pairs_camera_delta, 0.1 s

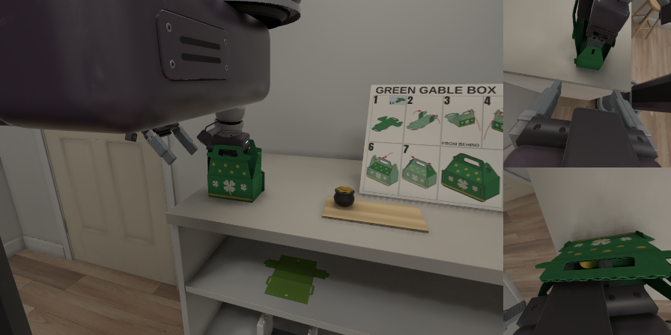R -66 23 736, -9 89 45, 93 24 -29, 40. L -188 -38 760, 64 77 -1, -35 28 -89, 94. Base. Camera 290, -2 -95 -30

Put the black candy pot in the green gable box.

R: position x=+0 y=-23 z=-7 rotation rx=+0.1 ry=+0.0 rz=+0.1 | L: position x=+0 y=+0 z=+0 rotation rx=+0.0 ry=+0.0 rz=+0.1 | base forward=+0 left=+0 turn_left=+0.0
